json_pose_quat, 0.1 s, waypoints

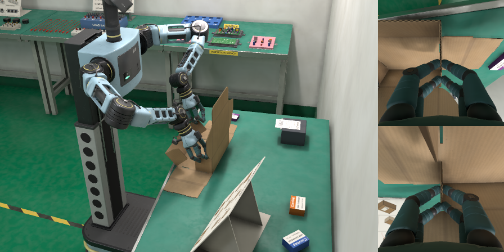R 504 -154 75, 52 -1 -85, 2 100 0, 0, tips 18 -6 131, 19 8 131, -19 7 130, -19 -2 127. L 404 92 102, 45 -1 -89, 2 100 0, 0, tips 18 6 131, 19 -7 131, -19 -5 130, -19 6 130. Base. Camera 1017 -1606 1193, -31 79 -53, 94 35 -2
{"right": {"position": [0.504, -0.154, 0.075], "rotation": [0.271, 0.009, 0.963, 0.000], "gripper": 0.000, "thumb": [0.018, -0.006, 0.131], "index": [0.019, 0.008, 0.131], "middle": [-0.019, 0.007, 0.130], "ring": [-0.019, -0.002, 0.127]}, "left": {"position": [0.404, 0.092, 0.102], "rotation": [0.233, 0.010, 0.972, -0.003], "gripper": 0.000, "thumb": [0.018, 0.006, 0.131], "index": [0.019, -0.007, 0.131], "middle": [-0.019, -0.005, 0.130], "ring": [-0.019, 0.006, 0.130]}, "base": [0.000, 0.000, 0.000]}

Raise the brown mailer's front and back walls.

{"right": {"position": [0.505, -0.154, 0.061], "rotation": [0.256, 0.006, 0.967, -0.003], "thumb": [0.018, 0.002, 0.127], "index": [0.019, -0.006, 0.125], "middle": [-0.019, -0.005, 0.125], "ring": [-0.019, 0.007, 0.125]}, "left": {"position": [0.430, 0.092, 0.093], "rotation": [0.224, 0.008, 0.975, 0.000], "thumb": [0.018, -0.001, 0.127], "index": [0.019, 0.005, 0.125], "middle": [-0.019, 0.007, 0.125], "ring": [-0.019, -0.005, 0.125]}}
